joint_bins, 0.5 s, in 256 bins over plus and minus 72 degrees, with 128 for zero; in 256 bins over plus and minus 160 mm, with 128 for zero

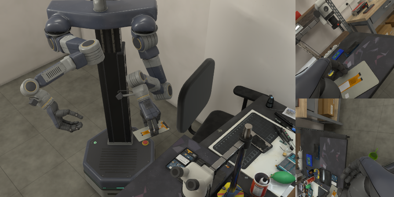R joints -39 103 97 85 -60 -104 30, 552 -45 1113, -5 98 -20, 46 -15 -87, 21, tips 15 29 124, 21 65 125, 4 64 125, -12 65 122, -28 67 109. L joints 43 23 -59 124 -15 -103 42, 456 237 966, 16 9 -98, -85 -49 -18, 62, tips 14 -9 124, 24 -84 126, 6 -87 126, -10 -42 56, -22 -42 51. Torso joints 591. Camera 1492 278 2074, -75 -3 -66, -2 100 -2

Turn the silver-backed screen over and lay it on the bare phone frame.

133 130 134 125 131 127 140 54 128 128 128 128 128 128 128 128 128 128 128 128 128 128 128 95 165 143 124 151 110 131 126 128 128 128 128 128 128 128 128 128 128 128 128 128 128 128 128
